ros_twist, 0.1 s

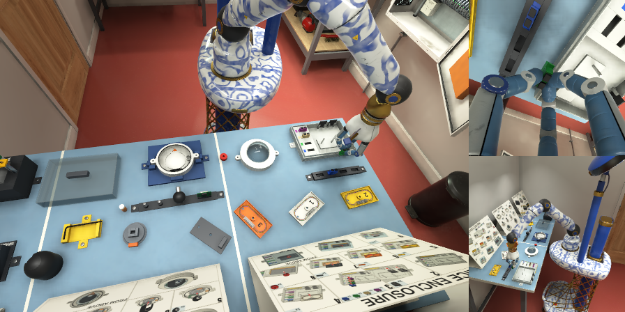R 396 393 928, 0 0 -100, -98 -21 0, 4, tips 0 -14 146, 6 6 143, -5 6 143. Base. Camera 846 -11 1542, -55 4 -84, -1 100 6

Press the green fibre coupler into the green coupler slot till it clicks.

twist: {linear: {x: -0.144, y: -0.249, z: -0.011}, angular: {x: 0.00, y: 0.00, z: 0.00}}
gripper: {position: 0.012}
thumb: {thumb_x: 0.000, thumb_y: 0.000, thumb_z: 0.000}
index: {index_x: 0.000, index_y: 0.000, index_z: 0.000}
middle: {middle_x: 0.000, middle_y: 0.000, middle_z: 0.000}
cmd_vel: {linear: {x: 0.000, y: 0.000}, angular: {z: 0.00}}
